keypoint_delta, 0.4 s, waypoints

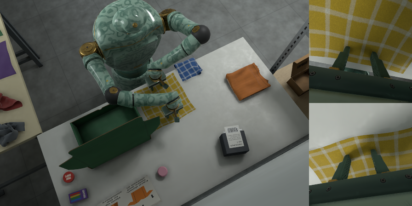R 35 1397 490, 0 100 -2, -88 -1 -47, 49. L -54 1397 665, 0 100 0, -88 0 -47, 50. Base. Camera 2210, -4 93 37, 100 5 0

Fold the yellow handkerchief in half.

R500502500496499497504499502 L500503501508499503494499495 B500500500
